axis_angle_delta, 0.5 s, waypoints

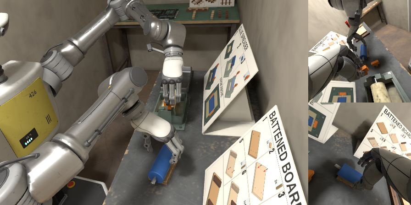R 602 -7 84, 0 0 -100, 100 -10 0, 61, tips 12 12 134, 25 90 135, 6 90 135, -11 91 131. L 576 190 130, 2 -12 -99, -24 96 -12, 8, tips 16 -37 134, 25 -61 135, 7 -62 135, -11 -56 131. Camera 774 -473 611, -30 76 -58, 95 30 -9

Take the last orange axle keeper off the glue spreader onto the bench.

right position: 0.0 0.0 0.0; rotation: 0.26 -0.88 0.39 0.1; gripper: 6.2; thumb: 0.0 0.0 0.0; index: 0.0 0.0 0.0; middle: 0.0 0.0 0.0; ring: 0.0 -0.1 0.0
left position: 5.3 -4.4 -4.1; rotation: 0.00 -0.02 1.00 25.2; gripper: 0.0; thumb: 0.3 -2.6 -1.1; index: -0.3 1.5 -0.6; middle: -0.1 0.9 -0.4; ring: 0.0 -0.1 0.0
